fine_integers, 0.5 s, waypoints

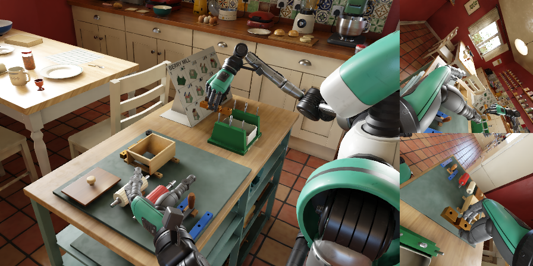R 586 -271 208, 23 0 -97, 0 100 0, 17, tips 16 29 124, 24 60 125, 7 60 126, -10 43 56, -22 41 51. L 410 280 321, 31 -95 8, -95 -30 12, 96, tips 15 12 123, 21 -106 124, 4 -106 125, -13 -107 122, -28 -104 102. Base. Camera 103 676 738, 42 -74 -52, -85 -52 5
58551,-27150,20834,27,29111,-69,1672,1571,2869,12442,2423,6044,12534,697,6038,12583,-999,4285,5560,-2191,4122,5068,41001,27984,32050,14078,-8974,13963,9600,1501,1197,12309,2112,-10564,12424,396,-10617,12531,-1257,-10690,12154,-2815,-10436,10223,0,0,0

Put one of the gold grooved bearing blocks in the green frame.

54574,-33500,20269,-116,29022,-197,187,1733,5035,11740,2259,5053,12162,572,4997,12130,-1031,4226,5576,-2115,4041,5112,40970,27972,32083,14081,-8979,13967,9600,1500,1195,12310,2112,-10563,12425,396,-10616,12531,-1257,-10690,12154,-2815,-10436,10223,-12,8,0
